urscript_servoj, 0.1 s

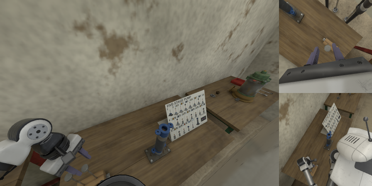R joints -102 95 74 139 56 97 89, 451 109 290, -21 -23 -95, -76 64 1, 43. Torso joints 671. Base. Camera 247 -38 736, 71 -35 -61, -44 -90 0
servoj([-1.7838, 1.6508, 1.2887, 2.4310, 0.9841, 1.6998, 1.5549])
rq_move(154)
set_torso([0.671])
set_base([0.000, 0.000, 0.0000])

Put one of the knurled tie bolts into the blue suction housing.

servoj([-1.7862, 1.6441, 1.3010, 2.4335, 0.9981, 1.6976, 1.5584])
set_base([0.000, 0.000, -0.0001])
